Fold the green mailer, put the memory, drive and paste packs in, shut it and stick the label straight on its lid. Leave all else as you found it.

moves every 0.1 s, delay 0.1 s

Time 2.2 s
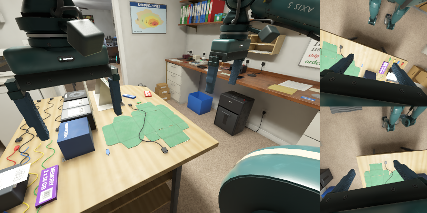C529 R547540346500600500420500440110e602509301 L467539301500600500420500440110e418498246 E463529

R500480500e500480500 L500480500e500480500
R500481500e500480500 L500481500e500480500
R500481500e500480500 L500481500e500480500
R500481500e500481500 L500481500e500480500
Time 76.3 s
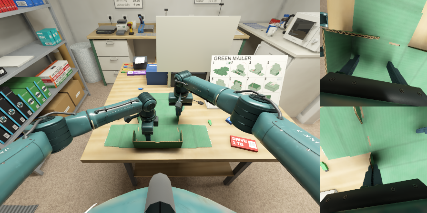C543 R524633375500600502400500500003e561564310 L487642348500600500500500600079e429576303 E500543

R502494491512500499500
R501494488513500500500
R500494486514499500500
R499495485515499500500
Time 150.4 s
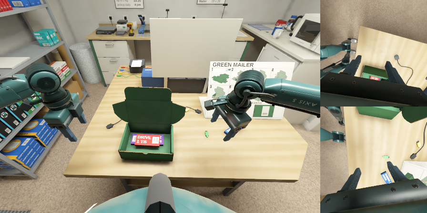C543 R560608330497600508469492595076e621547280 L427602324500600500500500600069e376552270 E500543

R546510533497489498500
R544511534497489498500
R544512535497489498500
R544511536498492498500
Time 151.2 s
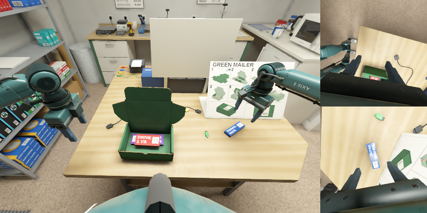C543 R597616357499600499446500584076e617550285 L427602324500600500500500600069e376552270 E500543

hold
hold
hold
hold
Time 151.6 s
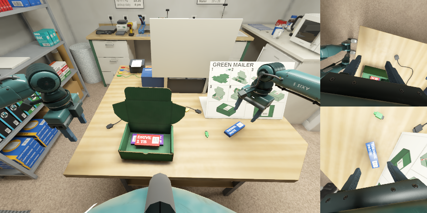C543 R597616358500600500446500584076e617550285 L427602324500600500500500600069e376552270 E500543

hold
hold
R499500501
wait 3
R499514499
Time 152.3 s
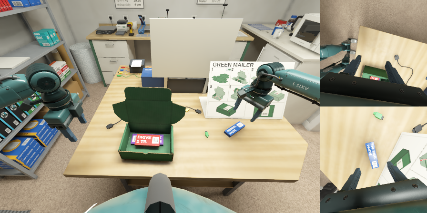C543 R597616358500600500446500584076e617550286 L427602324500600500500500600069e376552270 E500543

R498529498
R498536497
R499536497
R500535498
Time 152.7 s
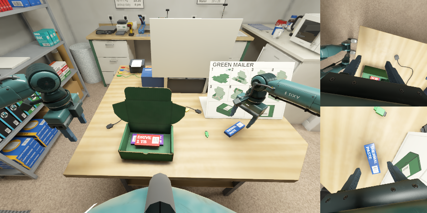C543 R596630357500600500446500584076e615556286 L427602324500600500500500600069e376552270 E500543

R500533499500499500500
R500524500
R500514500
R500506500
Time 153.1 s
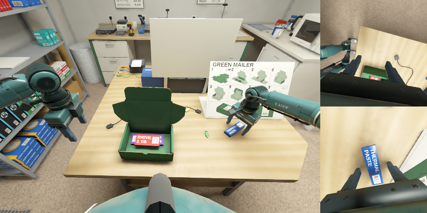C543 R596641356500600500445500584076e613560287 L427602324500600500500500600069e376552270 E500543

hold
hold
R500500500500500500460
R500500500500500500460
R500500500500500500460
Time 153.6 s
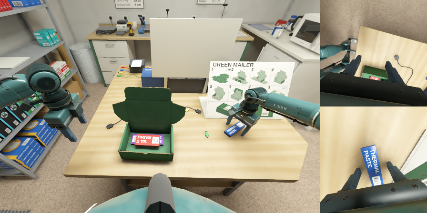C543 R596641357500600500445500584070e612561287 L427602324500600500500500600069e376552270 E500543

R500500500500500500460
R500500500500500500465
hold
hold
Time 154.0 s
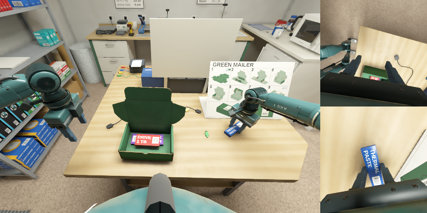C543 R596642357500600500445500584035e612561287 L427602324500600500500500600069e376552270 E500543

hold
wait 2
R500491500e502492501
R500479500
R500462500
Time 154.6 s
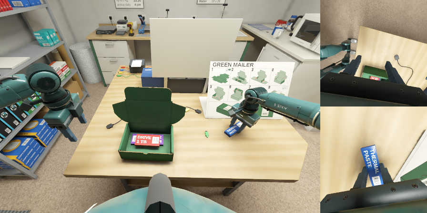C543 R596640356500600500445500584034e613559287 L427602324500600500500500600069e376552270 E500543

R497450498
R488451488500501500500
R477460475500503500500
R469472466501508501500
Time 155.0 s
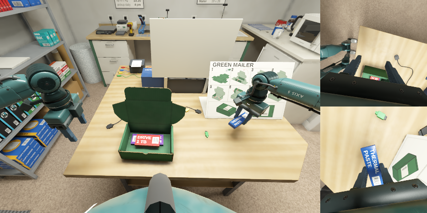C543 R592619353500600501446499584034e620549282 L427602324500600500500500600069e376552270 E500543

R463482461502512502500
R460488459503513502500
R459490460503514502500
R456491464503514502500
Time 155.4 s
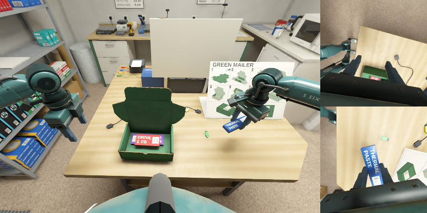C543 R576611336499600506461494592034e625547274 L427602324500600500500500600069e376552270 E500543

R451493470503514502500
R446495479503514502500e486499522
R444497487504514501500e477500532
R443498496504513501500
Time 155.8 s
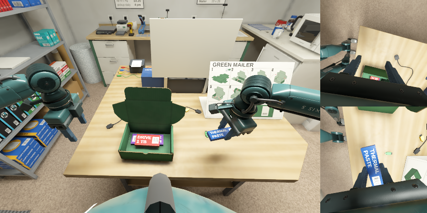C543 R558608325498599511479489597034e622547279 L427602324500600500500500600069e376552270 E500543

R442500502504513501500
R442501506504513501500
R442501507503511500500
R442502508502506500500
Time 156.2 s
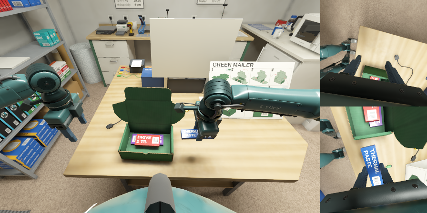C543 R532608325500599517499483599034e605550296 L427602324500600500500500600069e376552270 E500543

R442504508
R443506509
R444510510
R448519512
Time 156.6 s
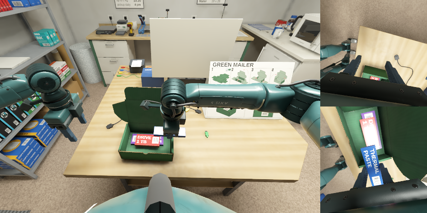C543 R504610329501598519504481598034e575554310 L427602324500600500500500600069e376552270 E500543

R455530514
R472542514
R488549512
R498538509
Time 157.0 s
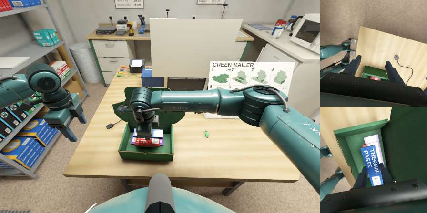C543 R487625334502598519504481598034e560562310 L428602324500600500500500600069e376552270 E500543

R502520505500500501516
R502508502
hold
hold
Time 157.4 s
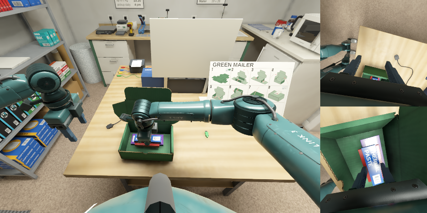C543 R487633336501598518505482598048e559565309 L427602324500600500500500600069e376552270 E500543

hold
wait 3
R500498500
R500490498
R500480496
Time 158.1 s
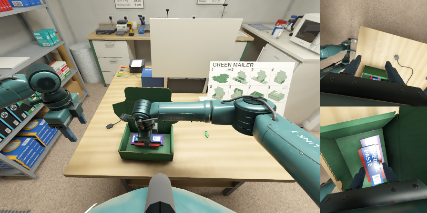C543 R487632336500598519505481598050e559564309 L427602324500600500500500600069e376552270 E500543

R500466494
R502456491
R513457487
R526465485
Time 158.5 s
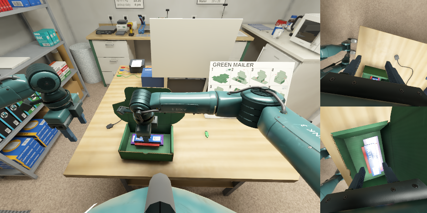C543 R487619333500598519505481598050e562558310 L427602324500600500500500600069e376552270 E500543

R538475484
R545484483
R548489484500500499500
R549491485
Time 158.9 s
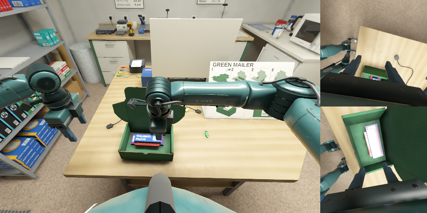C543 R505606325500598519505481598050e583551308 L427602324500600500500500600069e376552270 E500543

R550493486
R551495487
R551497488
R547497489
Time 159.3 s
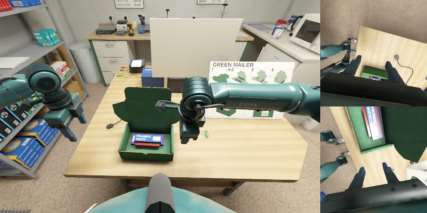C543 R527603320501598519504481598050e604549297 L427602324500600500500500600069e376552270 E500543

R529498493
hold
R500501500
hold
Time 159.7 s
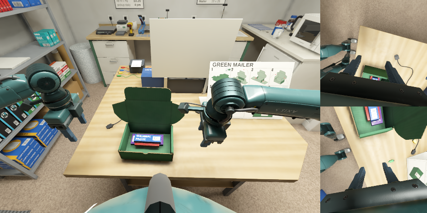C543 R537602317501598519504481598050e611548292 L427602324500600500500500600069e376552270 E500543

hold
hold
hold
R501500500
hold
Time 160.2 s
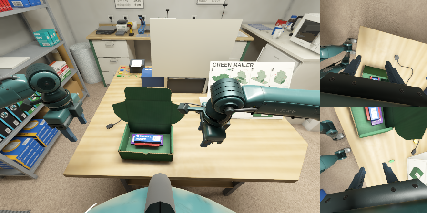C543 R537602317501598519504481598050e611549292 L427602324500600500500500600069e376552270 E500543

hold
hold
B496502498
B487509492
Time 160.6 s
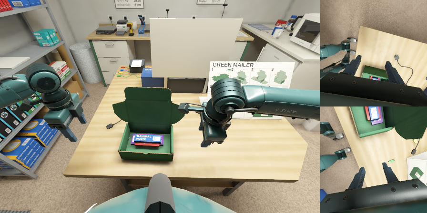C543 R538602317501598519504481598050e611549291 L427602324500600500500500600069e376552270 E500543

B477516485
B473520482
B477516485
B488508493
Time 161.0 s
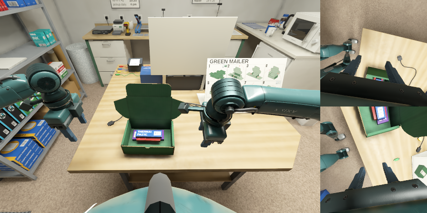C543 R538602318501598519504481598050e611549291 L428602324500600500500500600069e376552270 E500543

hold
hold
hold
hold
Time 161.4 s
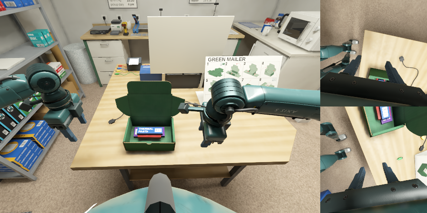C543 R538602317501598519505481598050e611548291 L427602324500600500500500600069e376552270 E500543

hold
hold
R496489516498499504490 L515488516499500495471
R492478532495498508500 L530475532499500490500
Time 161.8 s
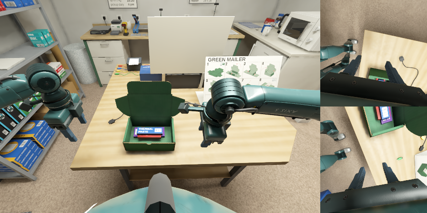C543 R537602318500598518504482598049e611548292 L428602325501600500500500600069e378552273 E500543

R491475540494498510500 L536471539498499488500
R491476540494498511500 L535473540498499488500
R490479540494498510500 L530481544499500488500
R490485542495498510500 L526491549499500488500
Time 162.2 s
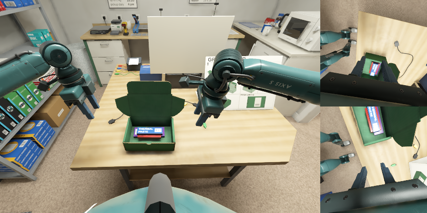C543 R534592333487599510504490599040e608546294 L441591340517599497499503600041e386552285 E500543

R490495544495498510500 L521502553499499488500
R490503545494498510500 L515509550499499489500
R490507545494499510500 L507508531500499493500
R490511541495499509500 L503506511
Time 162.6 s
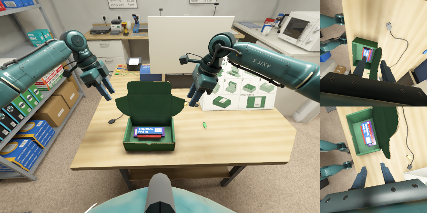C543 R529589354470596499501502600040e595548303 L451590363535593494500506600040e403554299 E500543

R488521524498499505500 L505517500501500500500e501504501
R487532506500500502480 L510530498500500500480
R489534499 L512532498
R490527499500500500462 L511527499501500500461
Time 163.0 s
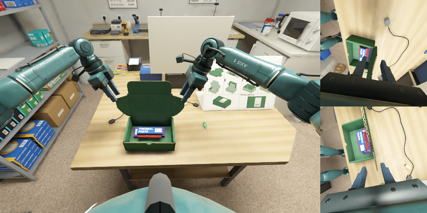C543 R524597363464593495499505600038e589552305 L454597364536593495500506600039e404556299 E500543

R494515499 L506516499
hold
R500501499
hold
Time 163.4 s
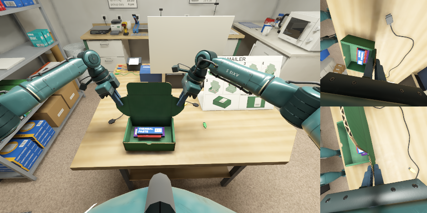C543 R521605363464593495499505600003e587556305 L457605364536593496500505600003e405560299 E500543

hold
hold
hold
R500500499501503499500 L500499499500497500500
R500501493505516499500 L500500494504484501500
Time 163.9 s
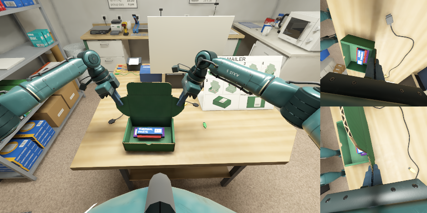C543 R521605362464593496501505600002e588556305 L457605363536593496498505600002e404560298 E500543

R499501487509529499500 L501500487509471501500
R498501485507535500500 L502500484508465500500
R497502488503537501500 L503500488503463499500
R496502491502537501500 L505501492501463498500
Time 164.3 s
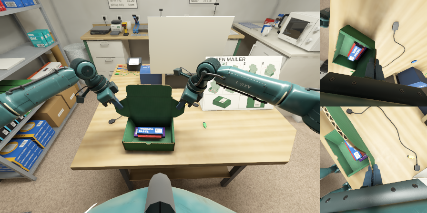C543 R520605358467592520542496591002e597556301 L457605359532592520457495590002e394562291 E500543

R495502492502537502500 L506501492502463498500e494500494
R494502492502537502500 L506501491502463497500
R493503492503537503500 L507502492503463497500
R493504493504537503500 L508502493504463496500
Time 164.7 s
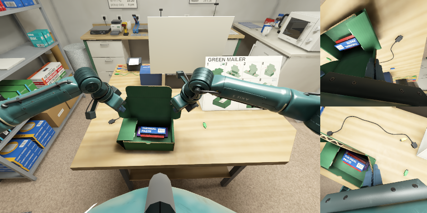C543 R517605354480590539583495555002e598557300 L460605355519590539416495554002e391563287 E500543

R492503494504537504500 L508502494504463496500
R492504495504537505500 L508502495504463495500
R493505495507535505500e476510508 L507504495507466494500
R497509492514521504500 L503507492514480496500
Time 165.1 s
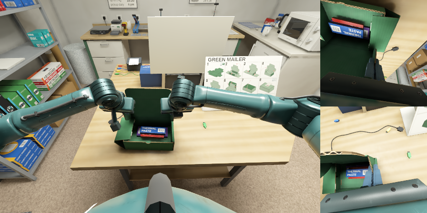C543 R513606350501584553600501497002e586562304 L465607352499585553400501496002e399570291 E500543

R501512488520507501500 L499510488520494499500
R503512489519500500500 L498510489519500500500
R504511492514499499500 L497509492515501501500
R502511493512499499500e500495502 L497509494512502502500e493506489
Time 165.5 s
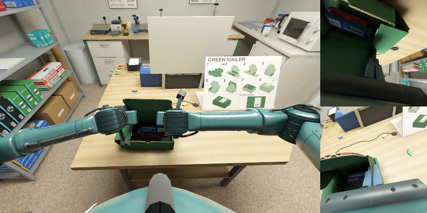C543 R512609347502568573600503494003e587566303 L465609348497569573400504492002e396575286 E500543

R502514493512499500500e490466514 L497511494512502502500
R502517493511498499500e476446521 L497515494511502502500
R504520494508498499500e470451517 L497518493509503503500
R504520495502499500500e480475508 L498519494
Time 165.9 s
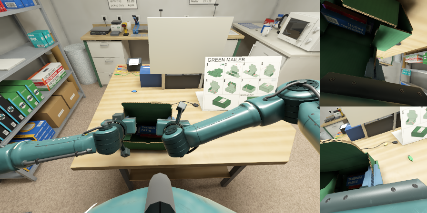C543 R512610345501549587600502497003e577548311 L465609347498550587400504495003e394579281 E500543

Re494494502 L498519495498502502500
L498519495
hold
R504516496494500500500 L498518495493502502500
